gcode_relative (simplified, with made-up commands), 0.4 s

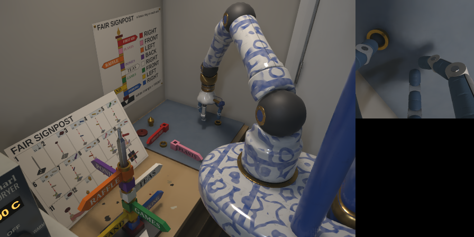R 423 -375 52, 0 0 -100, 76 65 0, 44, tips 0 -64 146, 12 7 146, -12 7 146. Base. Camera -6 576 715, 44 -72 -54, -85 -53 1

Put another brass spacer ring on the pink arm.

G91 G1 X-30.8 Y-27.7 Z17.1 A-0.1 B0.0 C-12.6 S47.3
M100 (thumb) 0.0 32.5 -14.1
M100 (index) 15.8 8.8 -14.1
M100 (middle) -15.9 8.9 -14.1
